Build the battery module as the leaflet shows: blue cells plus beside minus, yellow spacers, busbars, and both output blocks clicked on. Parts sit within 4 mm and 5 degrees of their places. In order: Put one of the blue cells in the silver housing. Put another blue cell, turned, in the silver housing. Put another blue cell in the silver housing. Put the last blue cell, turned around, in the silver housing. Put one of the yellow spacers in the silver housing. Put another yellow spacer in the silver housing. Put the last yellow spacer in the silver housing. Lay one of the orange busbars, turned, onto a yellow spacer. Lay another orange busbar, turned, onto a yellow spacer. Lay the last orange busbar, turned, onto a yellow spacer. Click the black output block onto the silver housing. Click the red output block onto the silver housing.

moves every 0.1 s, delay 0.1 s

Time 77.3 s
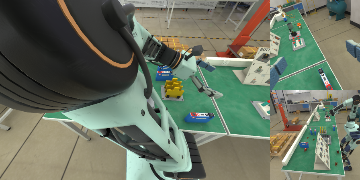C552 R578576323590534473471501404138e481510271

hold
R500500501
R500501505501498501500
R500502512502496503500e511493496
R499504519503493505500e520488495
R499506527504490506500e526486494
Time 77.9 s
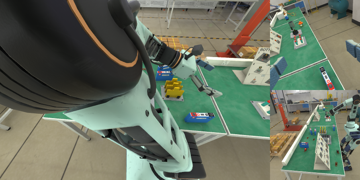C552 R578576325590536476474501403138e484509271

R497507534505488508500e533484493
R494508539506486510500e539484494
R492509542507485511500e544485495
R489510544505484511500e548487498
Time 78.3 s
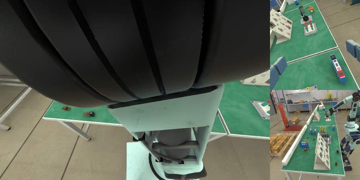C552 R576580341587550498493508401138e502501268

R488510544499480510500e550490501
R488510543495477508500e550493504
R487512539494477507500e546496507
R485513537494478506500e541499510
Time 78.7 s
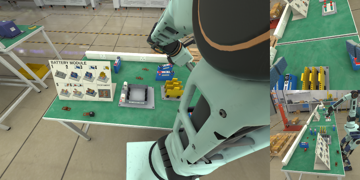C552 R570584360576562521522506403138e525497269

R485514532494481505500e535502512
R487513526495484504500e528503511
R487511522497486503500e521503510
R491507515498491502500e515503507
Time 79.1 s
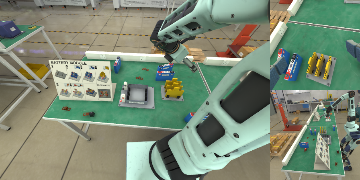C552 R564590373563570534547500412138e539499275

R495504508499495501500e507502504
R498502503e501500500
Re499500499
hold
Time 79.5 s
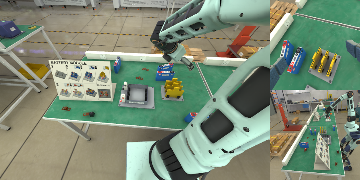C552 R562591376560571537553500415138e541499276

hold
hold
B500502500
B500505499
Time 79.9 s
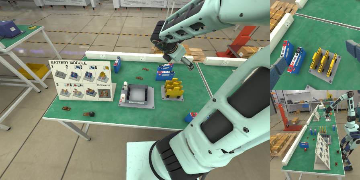C552 R562591376560571537553500415138e540499276

B501509498
B501513497
B502516497
B502519496
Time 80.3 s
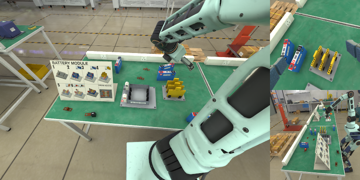C552 R562591376560571537553500415138e540499276

B502522496
B502525495
B502528495
B503531494
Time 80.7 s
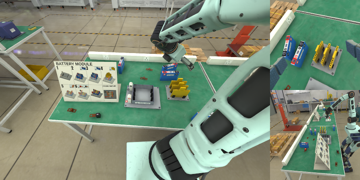C552 R562591376560571537553500415138e540499276

B503533493
B503534493
B503535493
B504536493
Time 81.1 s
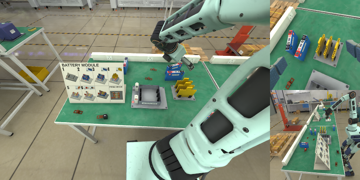C552 R562591376560571537553500415138e542499276

B504538492
B503539492
B503539493
B504539493
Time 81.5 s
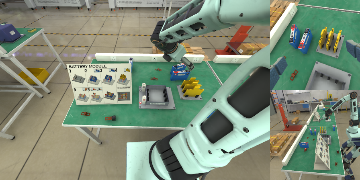C552 R562591376560571537553500415138e540499276

B504538492
B503537492
B503535493
B503533494
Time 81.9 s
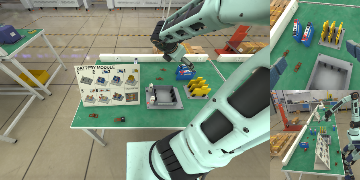C552 R562591376560571537553500415138e541499276

B503532494
B503530494
B503527494
B502524495
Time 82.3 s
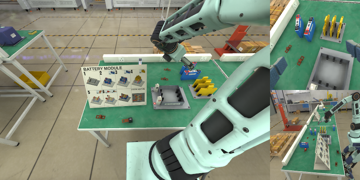C552 R562591376560571537553500415138e541499276

B502522496
B501519496
B501515497
B501512498
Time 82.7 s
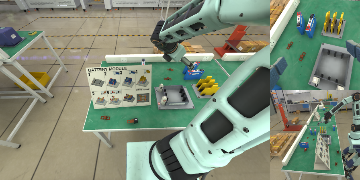C552 R562591376560571537553500415138e541499276

B501508499
B501504499
hold
hold
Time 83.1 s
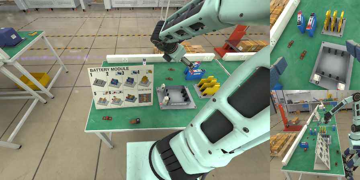C552 R562591376560571537553500415138e541499276

hold
hold
R506502498500501500460
R514505494500502500460
R526508489500503501460
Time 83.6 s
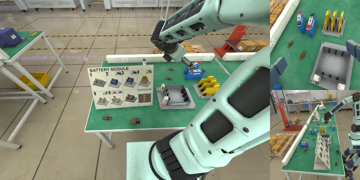C552 R564592375560571537552500415134e540499275

R537511485500503501460
R546515481499505501460
R552517479499506501460e512501497
R555518478499506501469e518502497
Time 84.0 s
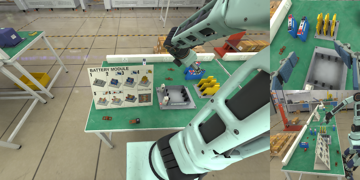C552 R581598368561572532547500411080e541499273

R555518478500506501500e521504498
R554518478500506500500e525505498
R554517477500506500500e529507498
R554517477499506501500
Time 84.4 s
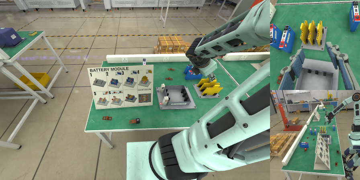C552 R605606359563573526538500408057e552501271

R555517478499506501500
R555518478500506501500
R554518477500506500500e534514494
R555517477500506500500
